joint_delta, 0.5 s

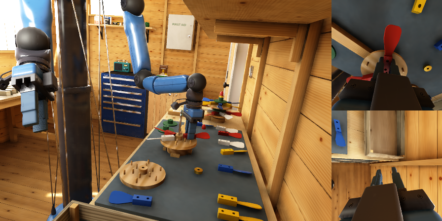R joints 20 -2 129 0 -84 -69, 506 -370 255, 64 -23 -73, 52 -57 64, 30. L joints -1 12 91 1 -104 61, 507 202 86, -1 -2 -100, 86 -51 0, 19. Torso joints 836. Base. Camera 1003 -512 432, -64 72 -27, 73 68 8

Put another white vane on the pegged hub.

L500500494500506500511 B500500500
